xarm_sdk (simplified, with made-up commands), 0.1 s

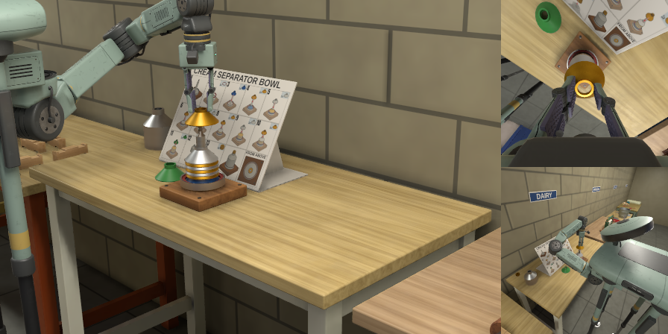R 553 -250 243, 1 0 -100, 71 -70 1, 31. Base. Camera -437 -1724 645, 58 75 -31, 79 -62 -3
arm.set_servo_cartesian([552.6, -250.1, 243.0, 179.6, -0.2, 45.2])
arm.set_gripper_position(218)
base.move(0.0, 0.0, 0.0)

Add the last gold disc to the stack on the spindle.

arm.set_servo_cartesian([551.2, -243.9, 240.8, 180.0, 0.0, 45.2])
arm.set_gripper_position(141)
